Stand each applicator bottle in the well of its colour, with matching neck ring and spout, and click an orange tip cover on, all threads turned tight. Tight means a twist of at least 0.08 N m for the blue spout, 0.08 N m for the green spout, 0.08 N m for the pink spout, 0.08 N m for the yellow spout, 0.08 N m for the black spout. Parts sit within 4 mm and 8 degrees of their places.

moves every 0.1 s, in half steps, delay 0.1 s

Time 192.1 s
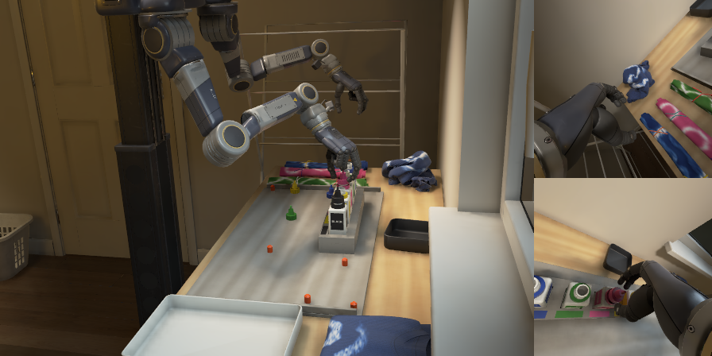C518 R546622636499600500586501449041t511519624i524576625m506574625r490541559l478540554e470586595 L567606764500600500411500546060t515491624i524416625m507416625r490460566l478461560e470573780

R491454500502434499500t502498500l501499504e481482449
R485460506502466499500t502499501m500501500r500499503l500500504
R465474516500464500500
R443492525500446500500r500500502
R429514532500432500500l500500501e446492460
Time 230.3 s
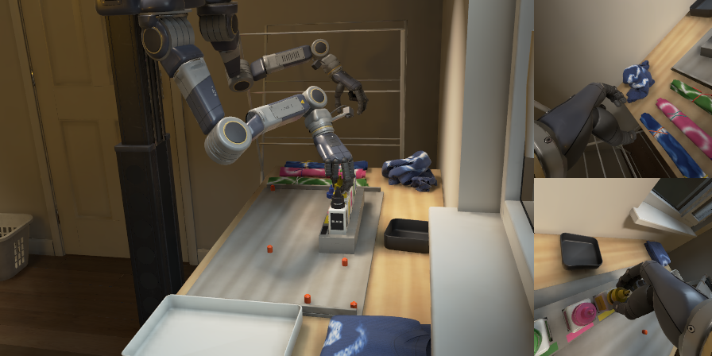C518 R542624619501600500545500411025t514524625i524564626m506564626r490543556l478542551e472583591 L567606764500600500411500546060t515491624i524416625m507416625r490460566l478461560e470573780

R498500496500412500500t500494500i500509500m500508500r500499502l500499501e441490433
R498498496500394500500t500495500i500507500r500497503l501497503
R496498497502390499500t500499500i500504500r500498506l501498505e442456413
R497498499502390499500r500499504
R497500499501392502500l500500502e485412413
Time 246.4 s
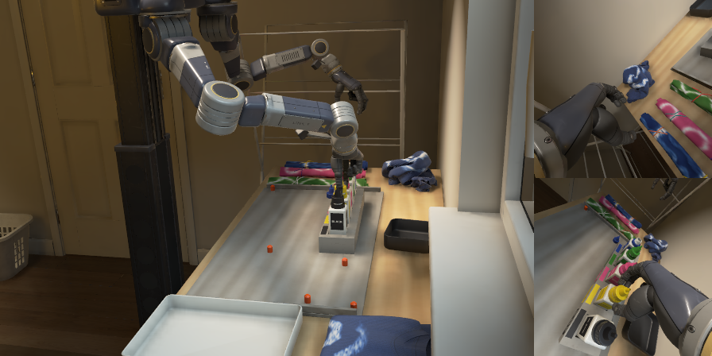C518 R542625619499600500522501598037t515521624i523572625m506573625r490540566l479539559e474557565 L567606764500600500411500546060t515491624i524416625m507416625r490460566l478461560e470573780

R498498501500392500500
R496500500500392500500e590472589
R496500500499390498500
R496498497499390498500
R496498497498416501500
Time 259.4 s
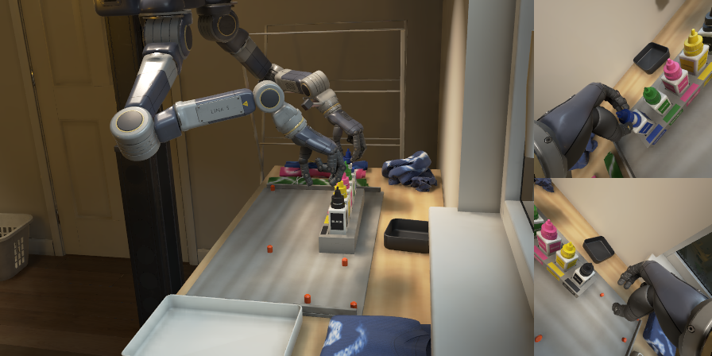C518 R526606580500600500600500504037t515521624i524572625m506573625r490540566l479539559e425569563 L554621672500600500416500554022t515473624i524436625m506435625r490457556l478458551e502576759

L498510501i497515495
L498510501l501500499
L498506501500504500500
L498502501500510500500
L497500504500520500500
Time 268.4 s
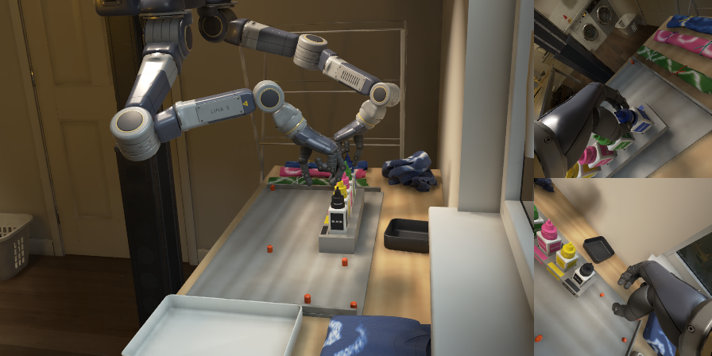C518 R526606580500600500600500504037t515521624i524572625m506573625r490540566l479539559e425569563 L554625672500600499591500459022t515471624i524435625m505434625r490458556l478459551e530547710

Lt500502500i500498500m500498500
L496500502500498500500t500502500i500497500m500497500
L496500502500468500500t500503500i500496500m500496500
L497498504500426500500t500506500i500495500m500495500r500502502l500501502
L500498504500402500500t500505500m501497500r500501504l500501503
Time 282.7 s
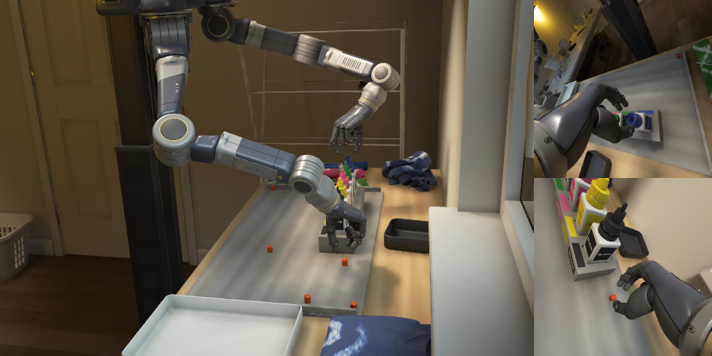C518 R539648575499600501585500553028t515526624i524568625m506568625r490540567l478539560e444574567 L554616674501600500596499529037t516479624i524427625m506427625r490459563l478460556e531549731

Rr500500499 L508470590498458501500r500500502l501501502
L509474605500452500500
L510478612500450500500r500501501
L510480612500450500500r500501501e445500595
L511484609501448502500e443494585
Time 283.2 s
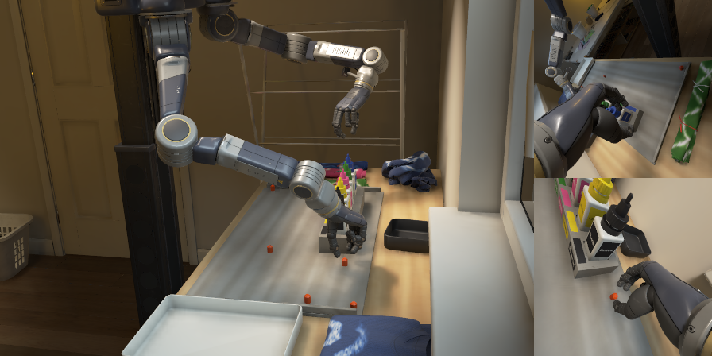C518 R539650575500600500584500554028t515526624i524568625m506568625r490540566l478539560e446575568 L557608700501600500575500566037t515479624i524427625m506427625r490460565l479461559e522549759

L510486607501448502500e439500574
L510490607500450500500e436502564
L509494605500450500500e438502554
L508498595500456500500e445504542
L506502569500468500500e464502525
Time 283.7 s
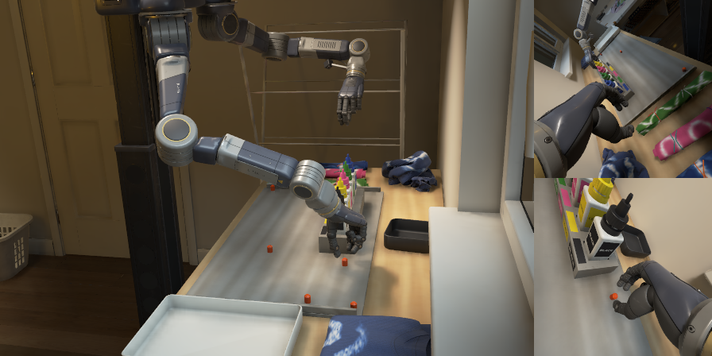C518 R539650575500600500584500554028t515526624i524568625m506568625r490540566l478539560e446575568 L560606730500600500535500594037t515479624i524427625m506427625r490460566l479461559e504549780

L504502543500478500500
L501500520
L499500503502498499500
hold
L497498499
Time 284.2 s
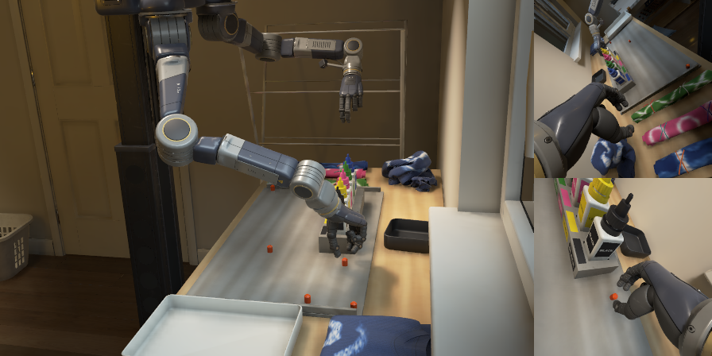C518 R539650575500600500584500554028t515526624i524568625m506568625r490540566l478539560e446575568 L561606738500600500522500598037t515479624i524427625m506427625r490460566l479461559e498550784

hold
hold
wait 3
R499498498 L498498496
hold
hold
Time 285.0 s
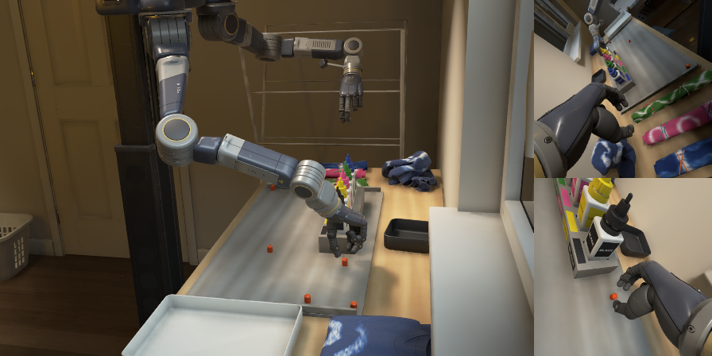C518 R539650575500600500584500554028t515526624i524568625m506568625r490540566l478539560e446575568 L561606737500600500522500598037t515479624i524427625m506427625r490460566l479461559e498550784

hold
R497512499t500505500i500495500m500495500
R497526499
R498528501t500505500i500495500m500495500
R497522499t500504500i500495500m500495500
R496514500t500504500i500495500m500495500
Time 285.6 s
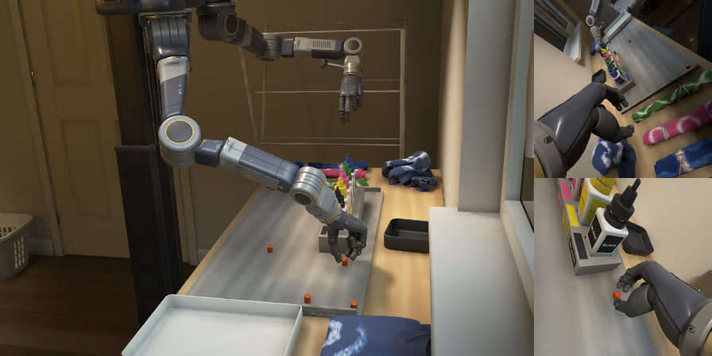C518 R539654575500600500584500553018t515530624i524563625m506563625r490540566l478539560e447577569 L561606737500600500522500598037t515479624i524427625m506427625r490460566l479461559e498550784

R498508501t500504500i500494500m500495500
Rt500504500i500494500m500495500
R497500499t500504500i500494500m500495500
Rt500499500i499499500m500494500
Rt500504499i499497499m500498499
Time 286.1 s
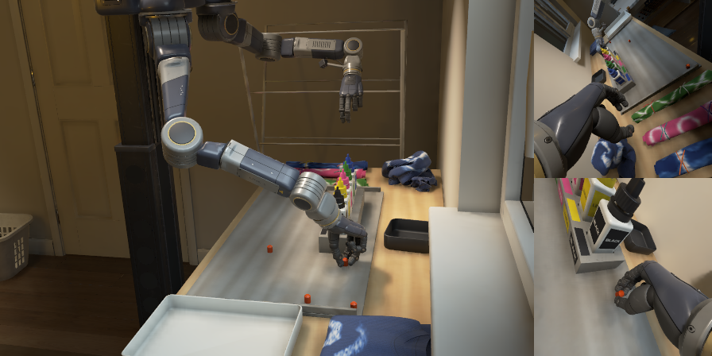C518 R539656575500600500584500554007t515535625i525556626m506556626r490540566l478539560e448577570 L561606737500600500522500598037t515479624i524427625m506427625r490460566l479461559e498550784

R498500501498500501500t501510497i499496498m500498498r500500498l501500498
R498496501t501513496i499495498m500498497r500500497
R498476501t501511496m500497498r500500497l501500497
R496452502t501510497i498494498m500495498r500500497e487482480
R499418512i498493498m500494498r500500497l501500497e482472469
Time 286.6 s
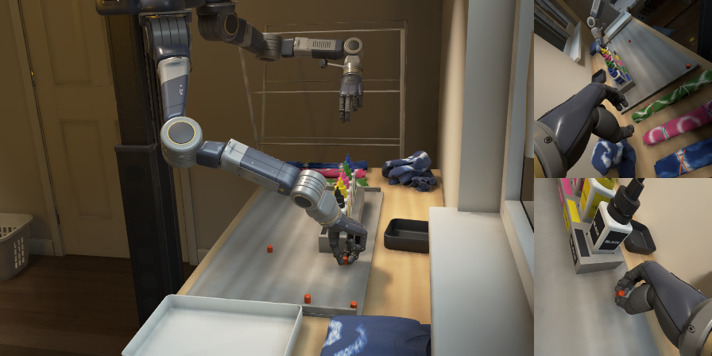C518 R539654575499600499584501554004t515537624i524555626m506556625r490540563l479539558e447577570 L561606737500600500522500598037t515479624i524427625m506427625r490460566l479461559e498550784

R500392522t501510497r500500497e482464464
R502382539t501511496r500500497l500500498e487460466
R504384556t501512496r500501497l500500498e498460470
R507396575l500500498e512464476
R509406588r500501498l500501498e527470482
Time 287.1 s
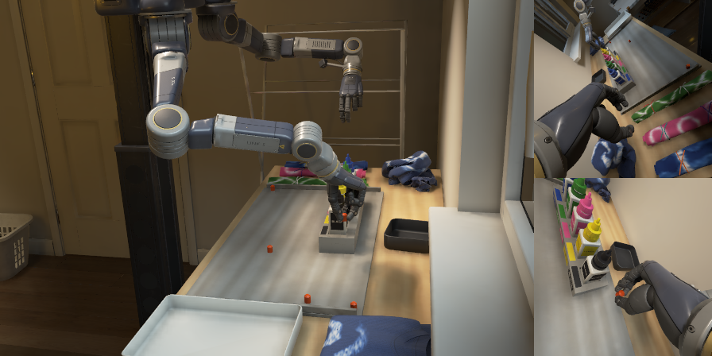C518 R540627583500600499584501554004t515536624i524555626m506555626r490540559l479539554e443567561 L561606737500600500522500598037t515479624i524427625m506427625r490460566l479461559e498550784

R510420603e540476491
R510436612502500499500e551482499
R512456620r499501499l500501499e564490510
R512474624e574500521
R511498622e575510533
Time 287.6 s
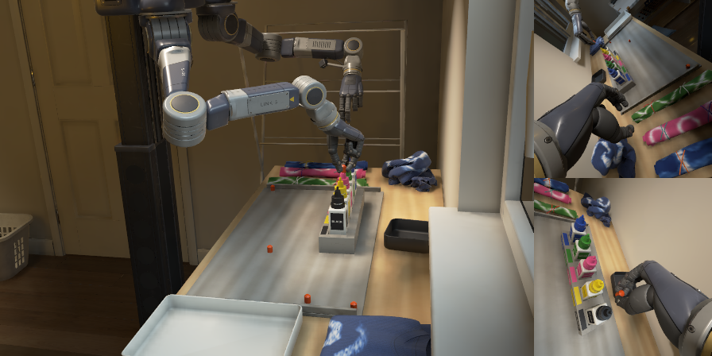C518 R543607612500600499584501554004t515536624i524555626m506555626r490541557l478541552e455561559 L561606737500600500522500598037t515479624i524427625m506427625r490460566l479461559e498550784

R510520612t501511497r500502499l500501500
R505534576
R499538537
R497524511
hold
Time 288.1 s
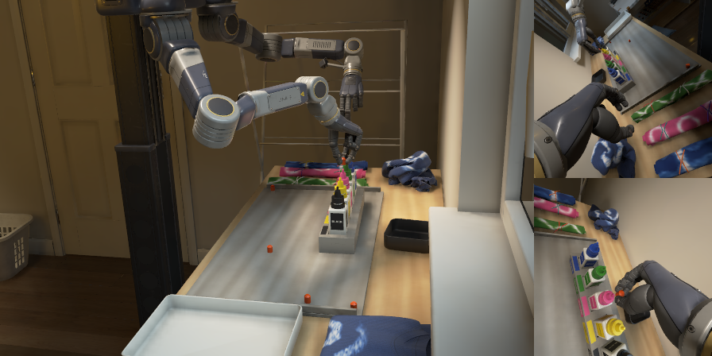C518 R546613636499600499584501554004t515536624i524555626m506555626r490543556l478542551e468566568 L562606738500600500522500598037t515479624i524427625m506427625r490460566l479461559e498550784

hold
hold
hold
R497502499
R497506499
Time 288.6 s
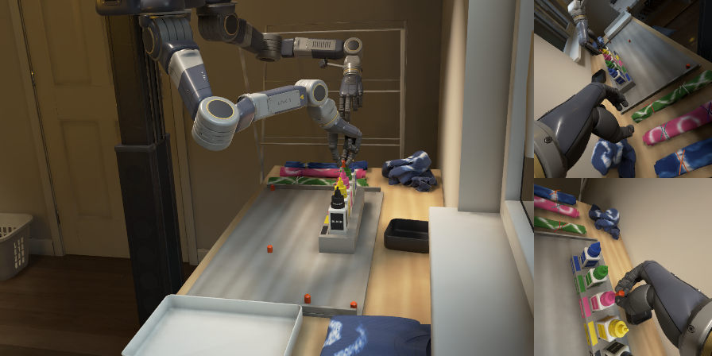C518 R546613637500600500584500554004t515536624i524555626m506555626r490543556l478542551e468567568 L561606737500600500522500598037t515479624i524427625m506427625r490460566l479461559e498550784

R496508497
R498510496
R499510498
R498510501 L497498499
R496508500
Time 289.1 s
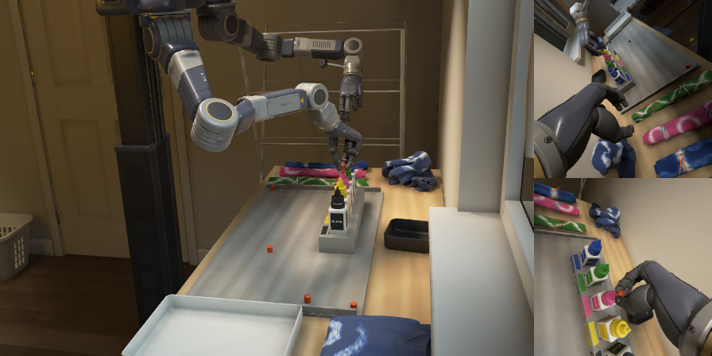C518 R546616636500600500584500554004t515536624i524555626m506555626r490543556l478542551e467568568 L561606737500600500522500598037t515479624i524427625m506427625r490460566l479461559e498550784

R497506499
hold
R497500499
hold
hold
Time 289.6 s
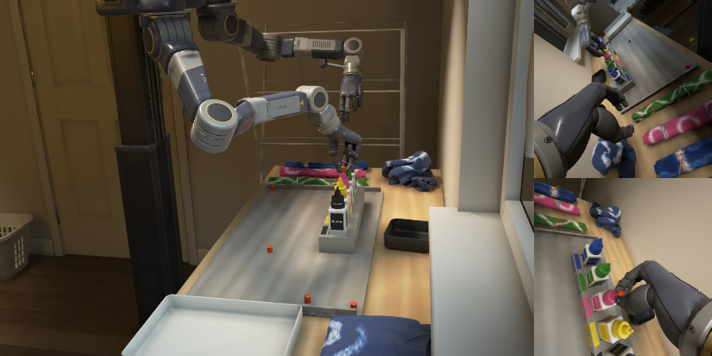C518 R546617637500600500584500554004t515536624i524555626m506555626r490543556l478542551e467568569 L561606737500600500522500598037t515479624i524427625m506427625r490460566l479461559e498550784

hold
Rt501509497i499495498m500496498
Rt500503499i500498499m500498499
R497498499t500499500i500501500m500501500
Rt500498500i500502500m500502500
Rt500497500i500503500m500503500
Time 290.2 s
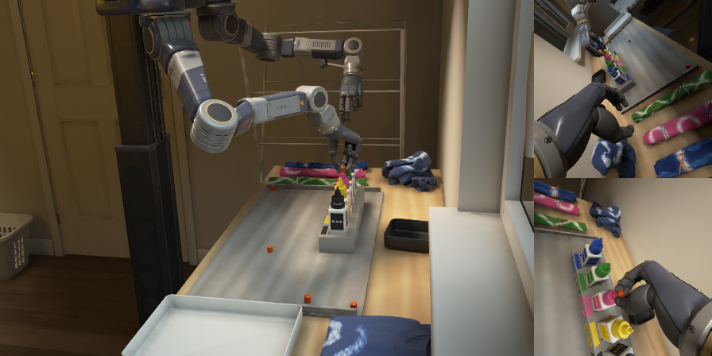C518 R546617637500600500584500554007t515534624i524556626m506557626r490543556l478542551e467568569 L561606737500600500522500598037t515479624i524427625m506427625r490460566l479461559e498550784

Rt500496500i500504500m500504500
Rt500495500i499508500m500507500r500498504l501498503
Rt500498500i499506500m500505500l500499503
Rr500498506l501498505
Rl500499503
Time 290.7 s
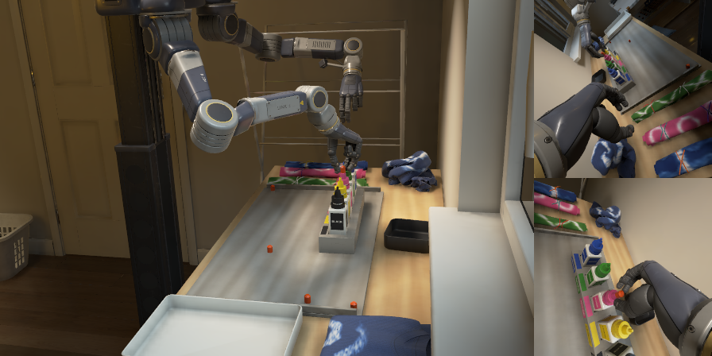C518 R546617637500600500584500554020t515530624i523564626m506564626r490541559l478541554e467568569 L561606737500600500522500598037t515479624i524427625m506427625r490460566l479461559e498550784

Ri500499500r500500504l500500503
Rr500500502l500500502
R497496499r500500502
R497488499r500500502l501500501
R497480499l501500501
R497478495
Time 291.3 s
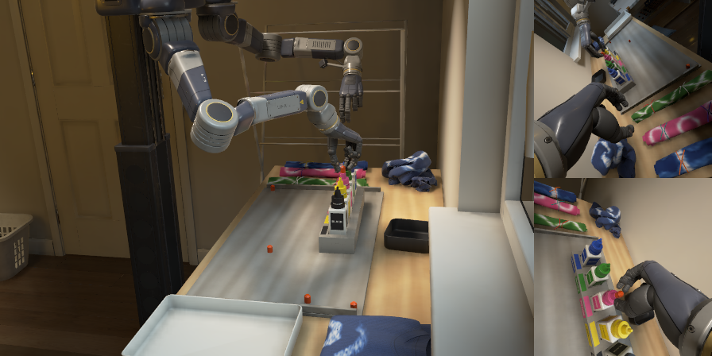C518 R546616637500600500584500554019t515530624i523564626m506564626r490541565l478540558e467568569 L561606737500600500522500598037t515479624i524427625m506427625r490460566l479461559e498550784

R496480493r500499501l500499501e504486491
R497488495
hold
hold
hold
hold
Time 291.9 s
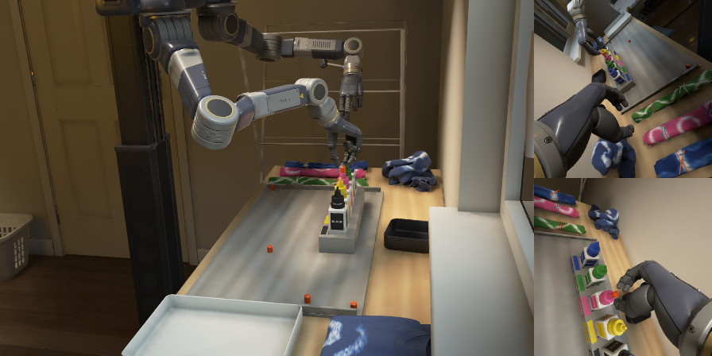C518 R546613636500600500584500554019t515530624i523563626m506564626r490540566l478539560e468566567 L561606737500600500522500598037t515479624i524427625m506427625r490460566l479461559e498550784

Rt500505500i500493500m500494500
R495500498
Rt500505500i500493499m500494499
Rt500505500i500493500m500494500
R497502499t500505500i500494500m500495500
R497504499t500505500i500495499m500495500
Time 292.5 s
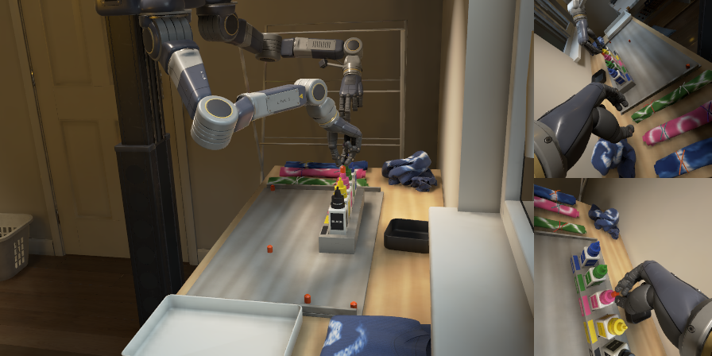C518 R545613636500600500584500554003t515537625i524554627m507555626r490540566l478539560e467566567 L561606737500600500522500598037t515479624i524427625m506427625r490460566l479461559e498550784

R497506499t500505500m500496500
R497510499t500503499i500498499m500498499
R497514499t501507497i499496498m500497498r500501498l501501498
R496520497500500500500t501507497i499494498r500500497
R496524497i498493498r500500497l501500497
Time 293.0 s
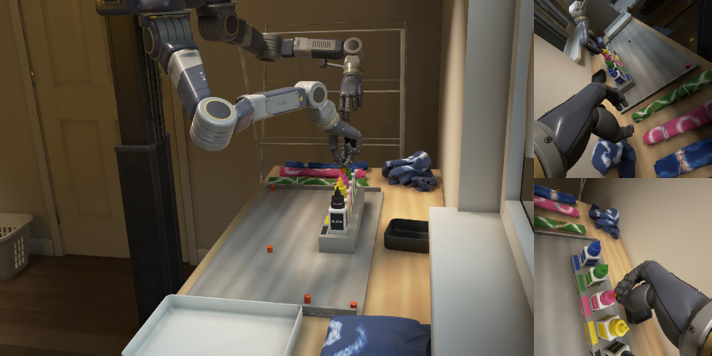C518 R546614636500600500584500554000t515541624i524551625m506550624r490540566l479539559e467567568 L561606738500600500522500598037t515479624i524427625m506427625r490460566l479461559e498550784

R495526496r500500497l500500498
R495526496i498494498r500500497l500500498
Rr500501498l500501498
hold
hold
R496510497t500504499i499498499
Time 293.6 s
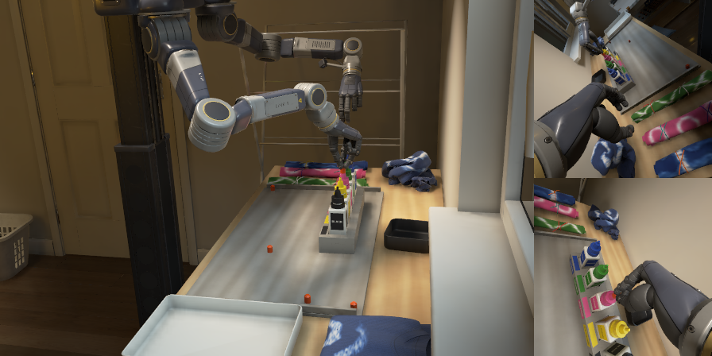C518 R546615636502600501584498554000t515540624i524549625m506549623r490541561l479540555e466568568 L561606738501600500522500598037t515479624i524427625m506427625r490460566l479461559e498550784

R496492497t500501500i500501500l500500501
R494476496499498503500t500498500i500501500m500501500
R487464491500494500500t500497500i500503500m500503499
R462468474499486498500t500489500i500512500m500512501r500500502l500500501e472478472
R436484459500476500500t500486500i500517500m500517501l501499503e444478461
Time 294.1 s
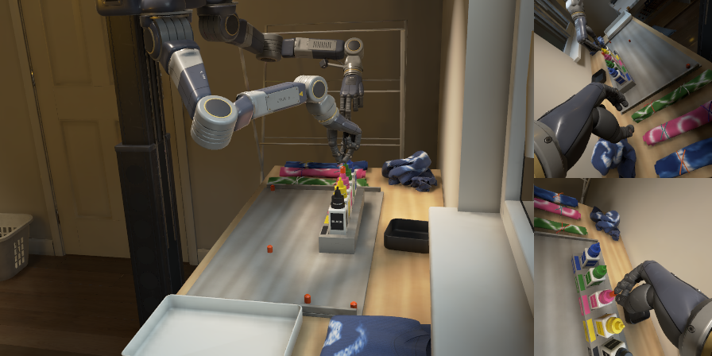C518 R544610635500600500582500557000t515538624i524552625m507552623r490541561l478540556e467566567 L562606737500600500522500598037t515479624i524427625m506427625r490460566l479461559e498550784

R420508444500466500500t500490500i500514500m500513501r500500502e417486461
R411530436502462499500t500495500m500507501r500500502l500499502e403492469
R409544432501462502500r500500502l500500502
R411552436501462502500r500500502
R414560438500462500500
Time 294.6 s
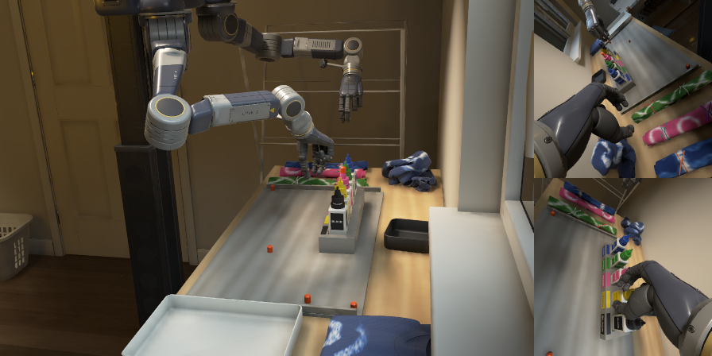C518 R522616619500600500560500580027t515526624i524568625m507568625r490541565l479539559e444562557 L561606737500600500522500598037t515479624i524427625m506427625r490460566l479461559e498550784

R415566440500462500500r500499501
R418572441499464503500
R423578445498466501500
R431582452500470500500
R443584459500476500500e484514513
